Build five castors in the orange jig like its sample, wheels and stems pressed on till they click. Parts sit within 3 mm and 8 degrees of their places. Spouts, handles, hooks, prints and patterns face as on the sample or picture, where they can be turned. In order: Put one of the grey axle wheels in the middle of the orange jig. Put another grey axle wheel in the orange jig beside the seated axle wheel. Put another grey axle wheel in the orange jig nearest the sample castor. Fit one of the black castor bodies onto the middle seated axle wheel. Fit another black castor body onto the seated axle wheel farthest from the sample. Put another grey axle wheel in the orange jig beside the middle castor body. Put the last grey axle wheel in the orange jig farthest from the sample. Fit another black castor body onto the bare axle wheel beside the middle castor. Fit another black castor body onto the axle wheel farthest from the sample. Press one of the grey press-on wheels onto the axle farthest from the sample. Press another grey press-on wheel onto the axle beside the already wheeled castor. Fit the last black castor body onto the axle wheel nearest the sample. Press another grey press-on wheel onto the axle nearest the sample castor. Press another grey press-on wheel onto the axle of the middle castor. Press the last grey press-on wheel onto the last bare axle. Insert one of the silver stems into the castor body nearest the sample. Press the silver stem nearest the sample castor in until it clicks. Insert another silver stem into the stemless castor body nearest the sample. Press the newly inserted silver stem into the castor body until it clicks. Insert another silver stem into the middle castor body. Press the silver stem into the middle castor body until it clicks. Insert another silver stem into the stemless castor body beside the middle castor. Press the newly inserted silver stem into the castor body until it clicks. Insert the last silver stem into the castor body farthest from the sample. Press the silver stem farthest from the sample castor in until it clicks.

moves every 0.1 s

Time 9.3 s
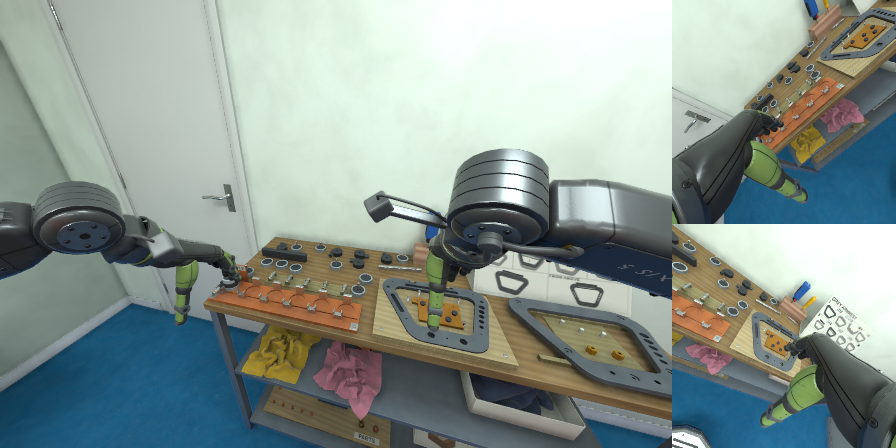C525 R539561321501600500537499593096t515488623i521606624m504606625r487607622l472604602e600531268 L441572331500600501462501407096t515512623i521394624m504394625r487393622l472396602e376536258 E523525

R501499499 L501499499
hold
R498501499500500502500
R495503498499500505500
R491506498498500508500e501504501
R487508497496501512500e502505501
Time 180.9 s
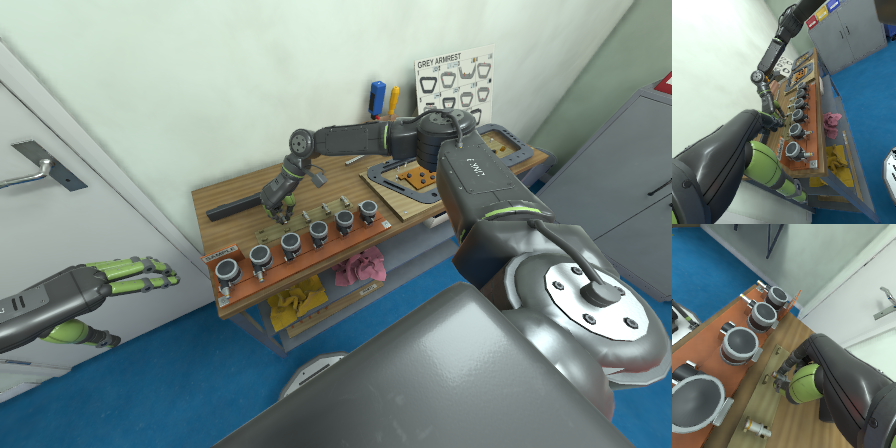C552 R461619353500600500413500450000t515535624i516556626m506544569r490540561l479540555e549555343 L423588278520595524440531426096t515512623i521394624m504394625r487393622l472396602e377554179 E470552

R506458483m500500497l500500498
R510462474m500500497r500501497l500500498e518475498
R513470464
R515479458499501499500t502511497m500500497r500501498l500501498
R516491455
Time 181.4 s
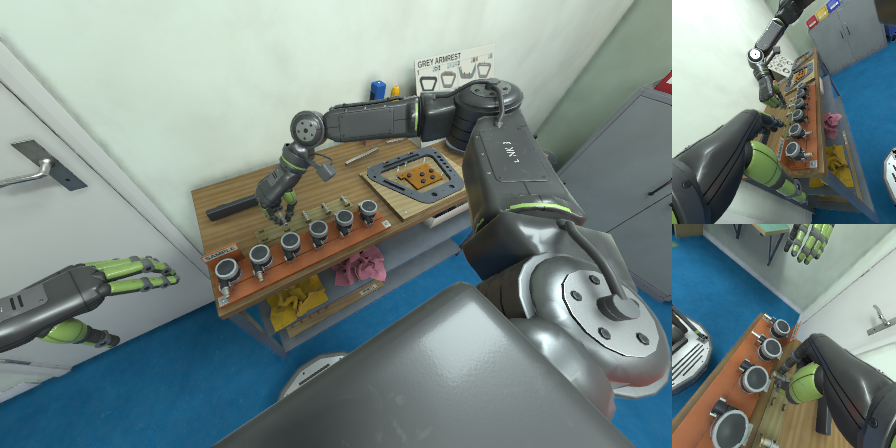C552 R467603336500600500413500451000t515535624i516556626m506544565r490541557l479541552e559544342 L423587278520595524440531426096t515512623i521394624m504394625r487393622l472396602e377554179 E470552

R515502455m500501497r500501498e517492496
R514516458500500500500
R513526463
R510533472
R507536482
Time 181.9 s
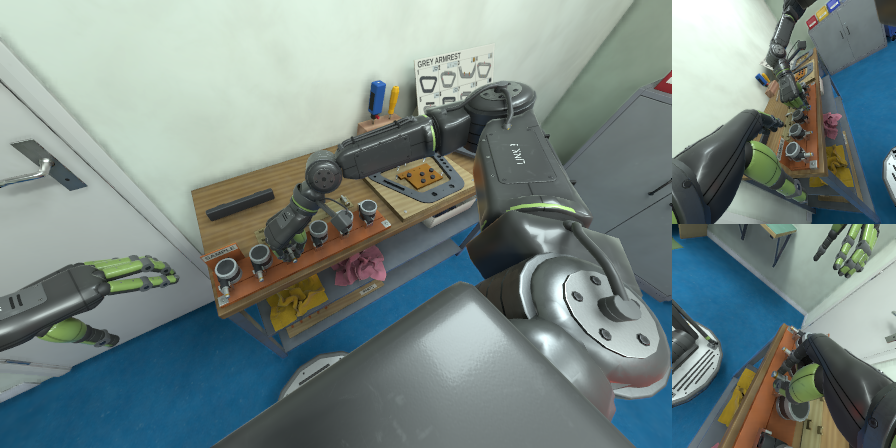C552 R473616317500600500413501451000t515535624i516556626m506545563r490542556l478541551e564544341 L423587279520595524440531426096t515512623i521394624m504394625r487393622l472396602e377554179 E470552

R504532490e494512502
R502523496
R501511499
hold
R501499499
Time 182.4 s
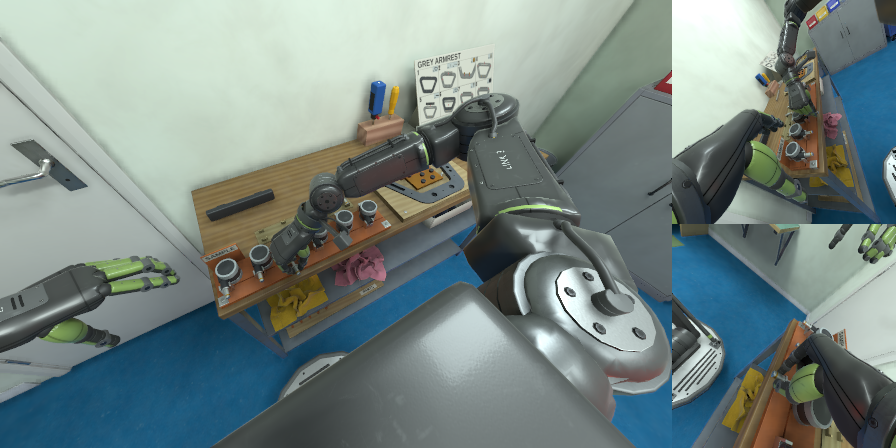C552 R474625316501600500413500451000t515535624i516556626m506545563r490542556l478541551e562549341 L423587279519595524440531426096t515512623i521394624m504394625r487393622l472396602e377554179 E470552

hold
R501499500
R499500502
R498500504
R498500504
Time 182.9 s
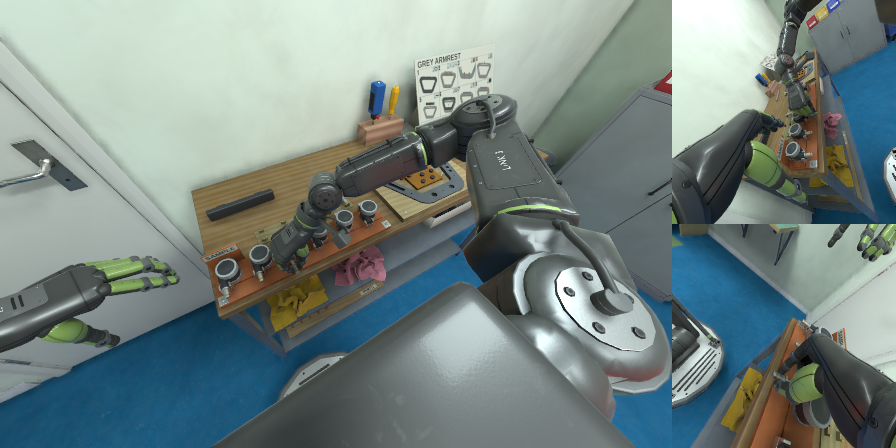C552 R473625317500600500413500451000t515535624i516556626m506545563r490542556l478541551e562549341 L423587279519595524440531426096t515512623i521394624m504394625r487393622l472396602e377554179 E470552

R498499505
R498499505
R498499505
R499499503
hold
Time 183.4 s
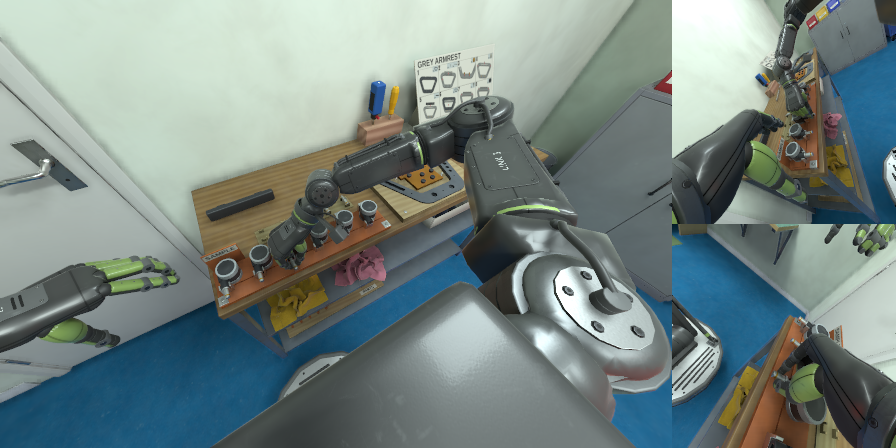C552 R471625319501600500413500451000t515535624i516556626m506545563r490542556l478541551e561550341 L423587279520595524440531426096t515512623i521394624m504394625r487393622l472396602e377554179 E470552

hold
hold
R498499503
R497499506t501509497i501492497r499501500l500501500
R498499505t500503499i500497499r500501500l500501500
Rt500499500i500501500r500499500l500499500
